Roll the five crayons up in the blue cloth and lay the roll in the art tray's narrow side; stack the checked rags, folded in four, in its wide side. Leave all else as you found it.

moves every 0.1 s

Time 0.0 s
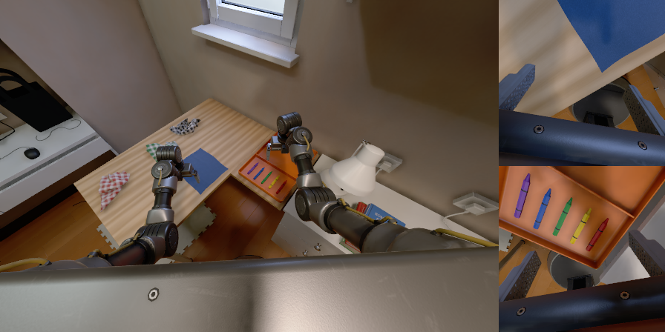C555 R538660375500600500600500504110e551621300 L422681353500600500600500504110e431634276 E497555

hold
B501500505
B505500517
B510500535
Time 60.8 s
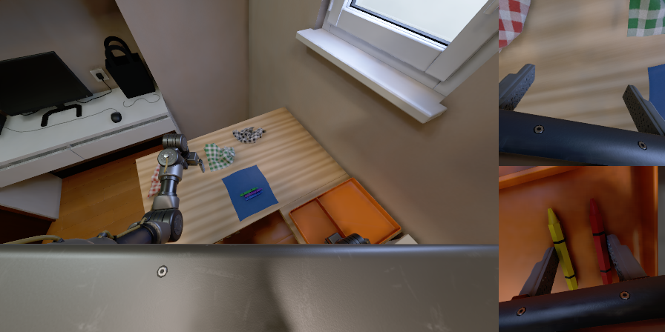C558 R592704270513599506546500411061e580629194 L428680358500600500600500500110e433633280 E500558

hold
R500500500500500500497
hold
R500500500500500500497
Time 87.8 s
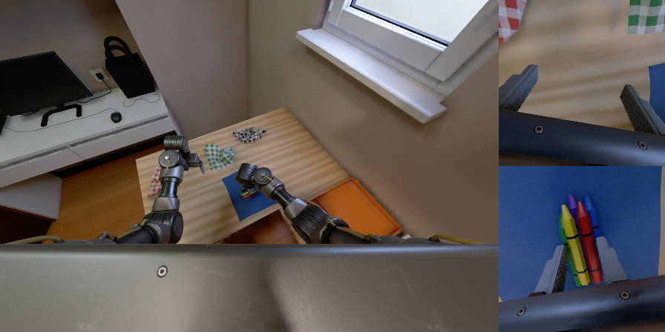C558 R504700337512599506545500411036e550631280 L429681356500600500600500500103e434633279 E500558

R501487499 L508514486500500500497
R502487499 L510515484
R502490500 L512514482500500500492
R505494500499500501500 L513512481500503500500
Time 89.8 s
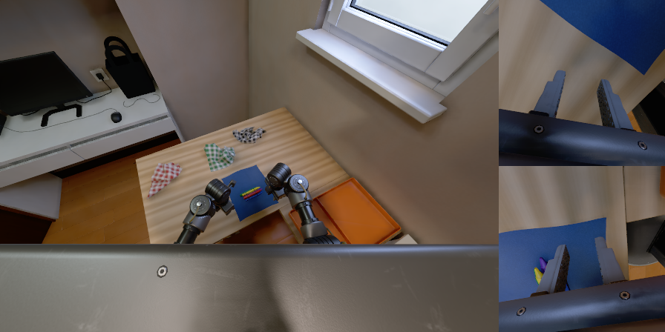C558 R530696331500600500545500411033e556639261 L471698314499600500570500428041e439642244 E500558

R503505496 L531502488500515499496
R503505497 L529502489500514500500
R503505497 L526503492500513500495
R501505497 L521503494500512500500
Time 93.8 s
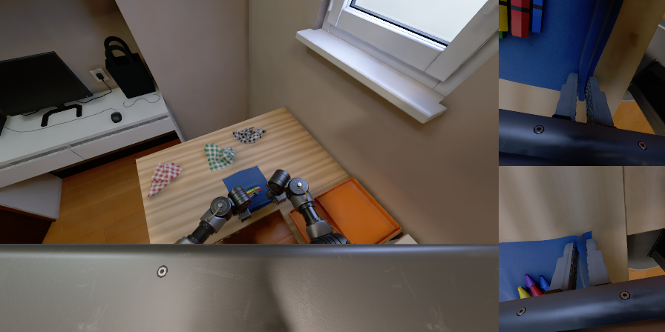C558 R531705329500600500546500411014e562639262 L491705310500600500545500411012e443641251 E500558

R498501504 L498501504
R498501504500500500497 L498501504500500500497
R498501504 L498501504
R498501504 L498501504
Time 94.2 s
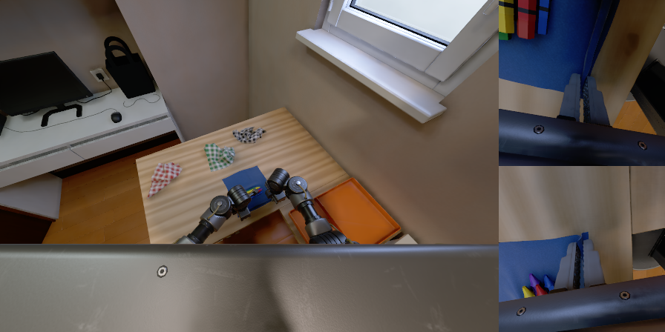C558 R531705330500600500546500411007e562639264 L491705311501600500545500411006e443641252 E500558

R498501503 L498501504
hold
R499501501
hold
hold
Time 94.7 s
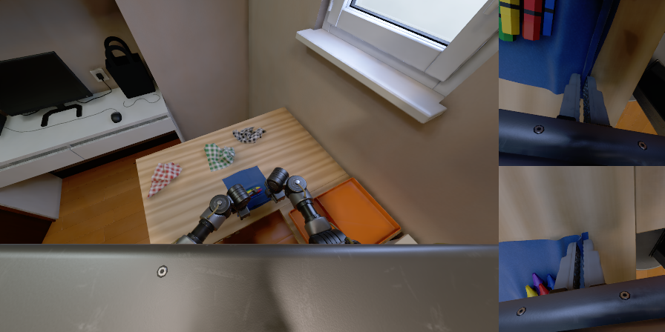C558 R530705331500600500546500411007e562639265 L490705312501600500545500411006e443641252 E500558

L499501501
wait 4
Le499500506
hold
Le499498512
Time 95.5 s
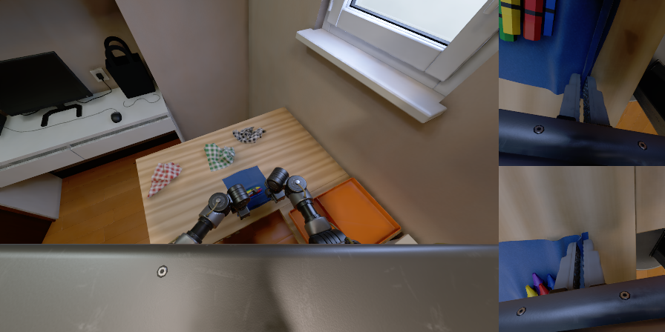C558 R530705331500600500546500411007e562639265 L490705312500600500545500411006e443641254 E500558

Le499497515
Le499497517
Le499497516
Le498496517
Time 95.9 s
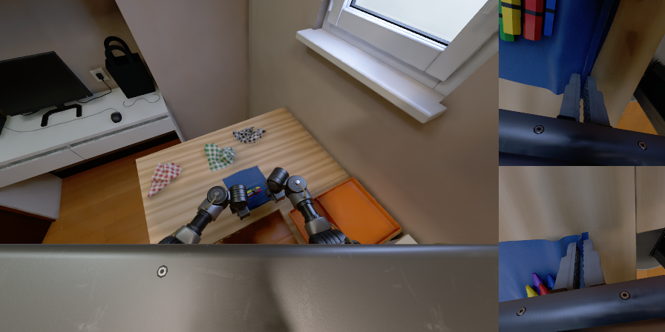C558 R530705331500600500546500411007e562639265 L490705312500600501545500411006e442640260 E500558

Le497495519
Le496494522
Le495493525
Le493492526
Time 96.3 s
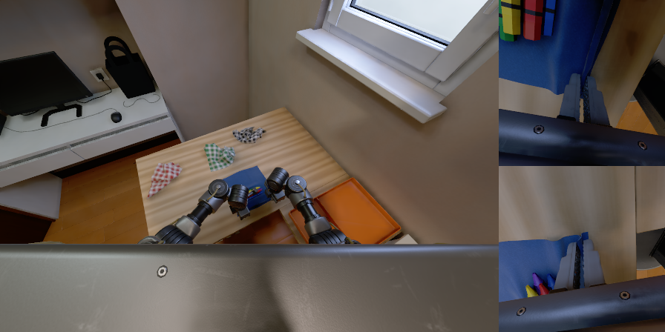C558 R530705331500600500546500411007e562639265 L490705312500600501545500411006e440638268 E500558

Le491490528
Le490489529
Le489487530
Le489486530
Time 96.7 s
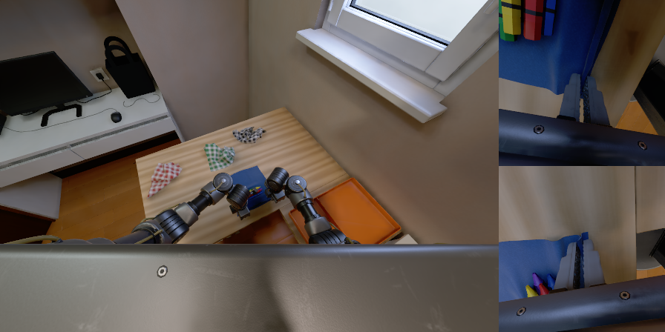C558 R530705331500600500546500411007e562639265 L490705312500600500546500411006e436634279 E500558

Le490484530
Le491483529
Le491478535
Le493477536
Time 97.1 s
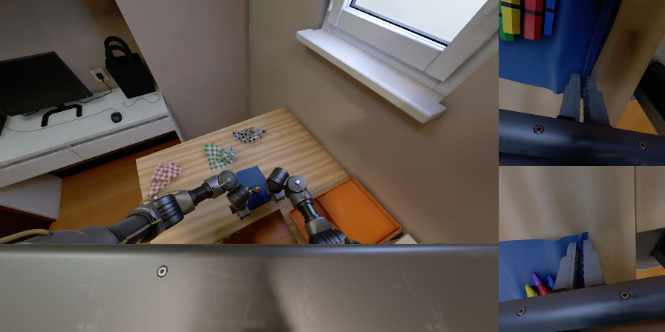C558 R530705331500600500546500411007e562639265 L490705312500600501545500411006e432627291 E500558

Le497480529
Le498475534
Le501473533
R500499501 L500498500e503480523
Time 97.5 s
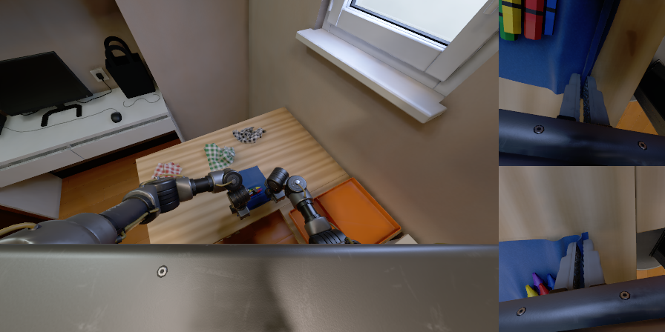C558 R530705331500600500546500411007e562639265 L490705312500600500546500411006e432618303 E500558

R499495502 L500495501e502486515
R498490504 L500491501e501491509
R497487505 L500487502500500500500
R497487506499500500500 L499486503499500499500
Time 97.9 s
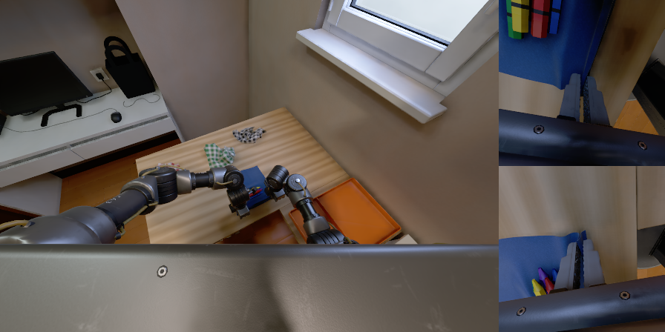C558 R530702332500600500546500411006e560639265 L490702312500600500546500411006e432614307 E500558

R497488506497500499500 L498488504497500498500e496491509
R496490508495501497500 L497490507494500498500e495487512
R495491509494500496500 L496491509493500497500e494486512
R495493510493500496500 L494493511493500497500
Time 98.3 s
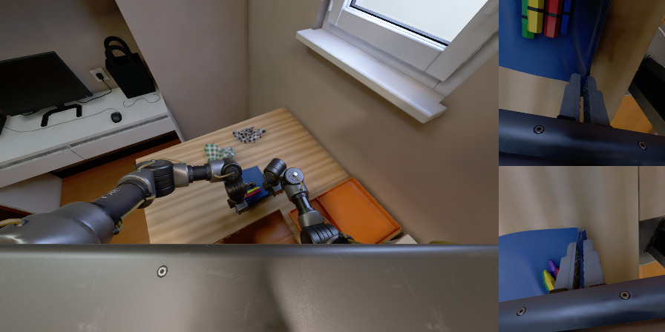C558 R528698335503600494545493411006e555636270 L489698315503600494546493411006e429609311 E500558

R495494510493500496500 L494495510493500496500
R495495511493500496500 L494495510493500496500
R494496511493500496500 L495496511493500496500
R494498511492500497500 L495498511492500497500
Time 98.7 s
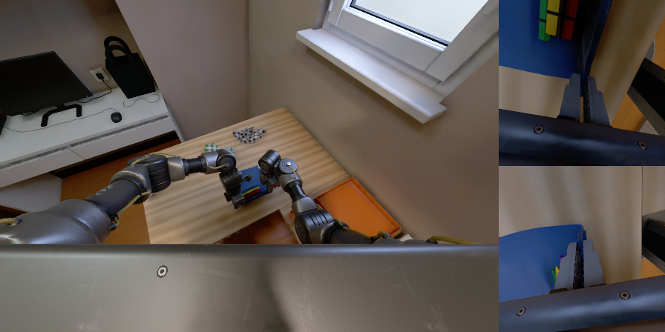C558 R526696339508599485545483412006e550631280 L487696319508599485545483412006e427606313 E500558

R495499510492500497500 L495500511492500496500
R495500510493500496500 L495501510493500496500
R495501509494500496500 L495502509494500496500
R495502509494500497500 L495502508494500497500
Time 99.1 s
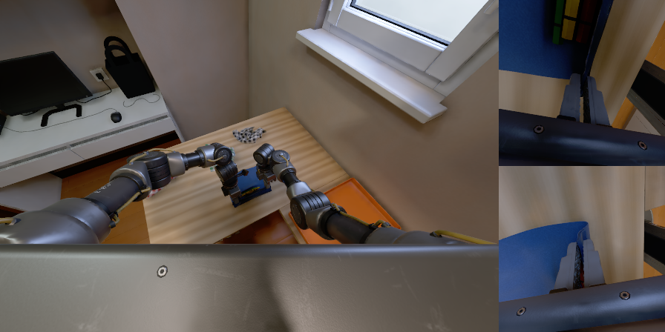C558 R524696343513596475544471415006e547624292 L485696323513596475544472415006e427605315 E500558

R495503508495500498500 L496502508495500497500
R496502508496500498500 L497502507496500498500
R497502506497500498500 L497503506497500498500
R499501504498500499500 L498502504498500499500
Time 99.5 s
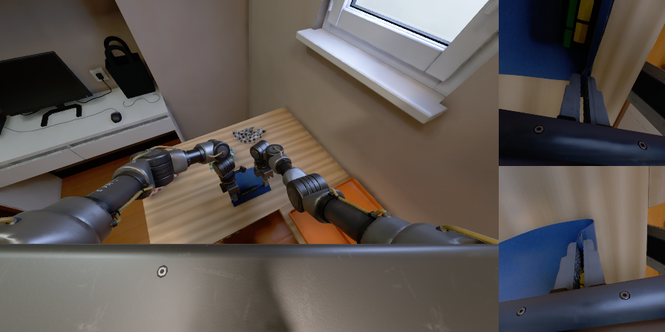C558 R522697346517593467542463417006e544615302 L483697326517593468542463417006e430604316 E500558

hold
R500500500
hold
hold
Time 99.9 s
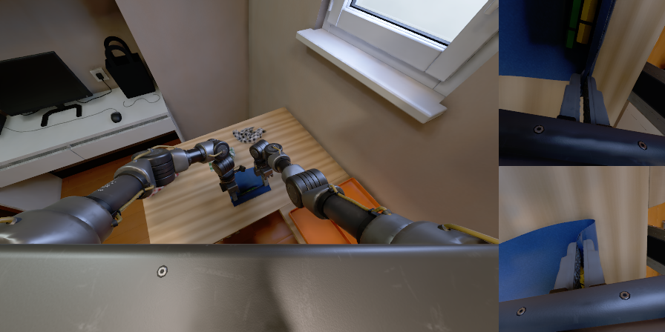C558 R522697347517593467542463417006e543613304 L483697327517593467542463417006e431603316 E500558

R499501501 L499501501
R498502503 L498503502
R497503505 L498503503
R497503505500500500508 L498503504500500500509
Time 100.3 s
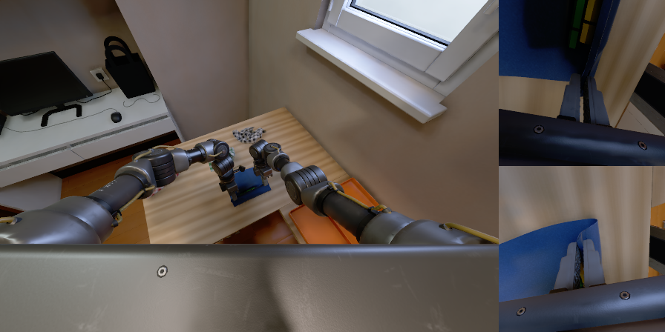C558 R522698348517593467542463417006e542611306 L482698328517593467542463417006e431603316 E500558

R497502505 L498502505
R498501505500500500521 L498501505500500500524
R498500504 L498500504
R498500503 L498500503
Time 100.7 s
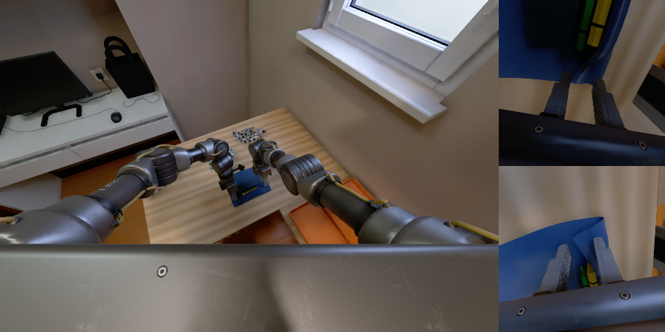C558 R520699350517593466542462418030e538604310 L481699330517593467542463418030e433603316 E500558

hold
hold
hold
hold
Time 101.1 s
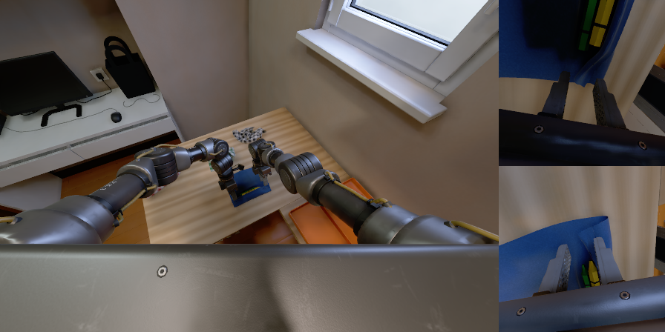C558 R520699350517593467542463417030e537603311 L481699330517593467542463417030e433603317 E500558

R498501501503501502500e513512496 L500501499503500502503
R500500499506500503504e526524489 L500500498506500503504
R506499493509500504500e533536479 L501499495508500504500
R508498490510500505503 L503498494510500505500
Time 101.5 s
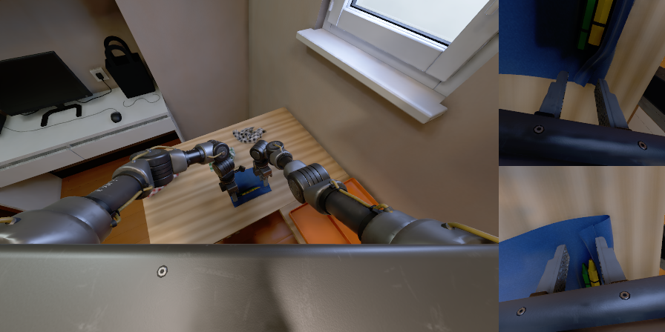C558 R521699349513596476544472414036e545611306 L481699329513596475544472415034e429604315 E500558

R508499490511500506500 L503498493511500506500
R506499493511500506500 L503498494512500506500
R504501495512500506500 L501501496512500506500
R503503496512501506500 L501503497512500506500
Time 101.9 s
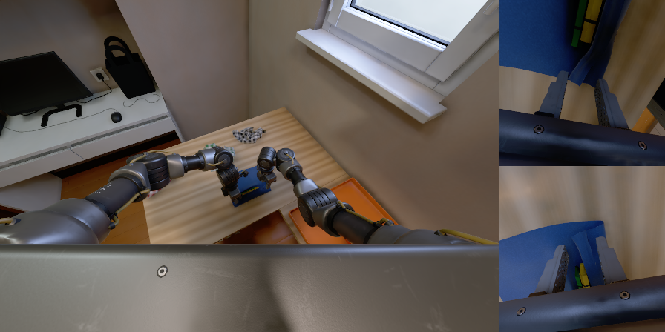C558 R522698347506599490546488412036e554625293 L482698327506599490545488412034e426605314 E500558

R502506497513501507500 L501505498513500507500
R502507498513500507500 L501506498513500507500
R501507499512500506500 L500507498512500506500
R500506500510500505500 L500506500510500505500
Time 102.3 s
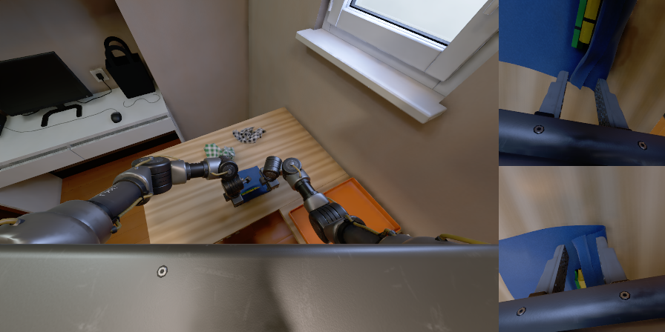C558 R523701346496600509545510411036e563632283 L482701326496600509546510412034e428608312 E500558

R498506501506499504500 L500506501506501503500
R498506502 L499506503
R498505504500500500500 L497506504
R497504505 L497504505
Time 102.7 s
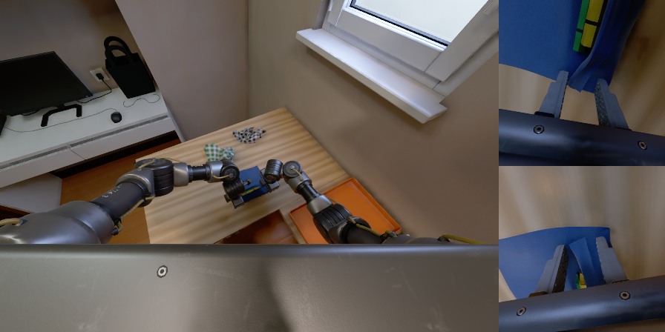C558 R523703347494599512545514412036e567632281 L482703327494599512545514412034e430609311 E500558

R496502507 L496502506
R497501507 L496500508
R496500509 L496500509
R495500509 L495500510
